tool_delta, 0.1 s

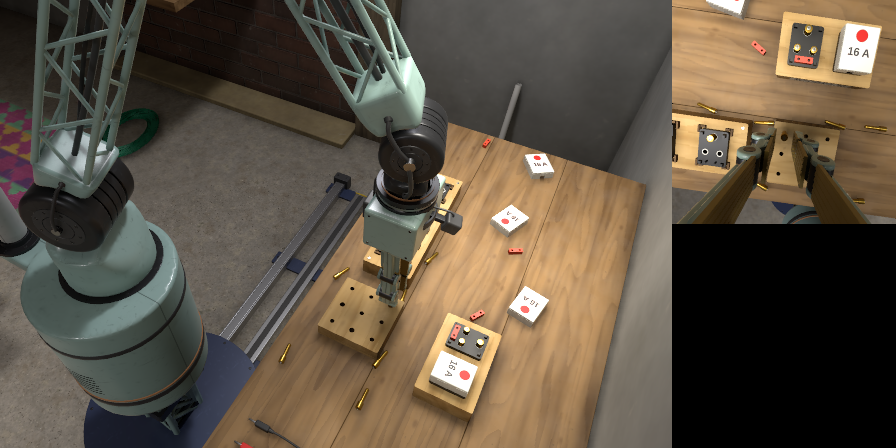R 102 799 551, 0 100 1, -47 1 -88, 27. Base. Camera 886, 0 75 66, 100 0 0

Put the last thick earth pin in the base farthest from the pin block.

R499501501499500500500 B500500500
